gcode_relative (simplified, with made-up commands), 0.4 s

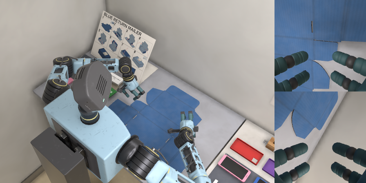R 525 -157 125, 79 35 -50, 29 50 81, 34, tips 19 -25 110, 19 25 110, -19 25 110, -19 -25 110. L 472 170 90, 0 -26 -97, 0 97 -26, 34, tips 19 25 110, 19 -25 109, -19 -25 109, -19 25 109. Base. Camera -309 -546 1410, 48 43 -77, 66 -75 0

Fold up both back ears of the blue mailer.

T1 G91 G1 X-18.2 Y-17.8 Z-33.8 A-16.0 B21.9 C15.2 S34.3
T2 G91 G1 X0.0 Y0.0 Z0.0 A0.0 B0.0 C0.0 S33.9
